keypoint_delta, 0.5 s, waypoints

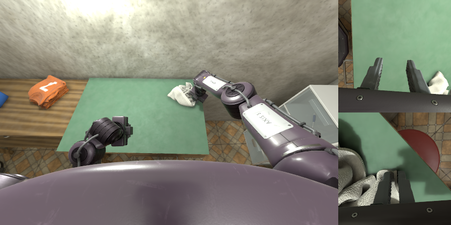R 192 745 523, 2 99 17, 76 9 -64, 11. L -191 549 217, -1 93 38, -2 -38 93, 38. Base. Head 0 60. Camera 760, 0 87 50, 100 0 0

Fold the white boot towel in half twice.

R496503502505501497499500503 L500500500 B500500500 E500500
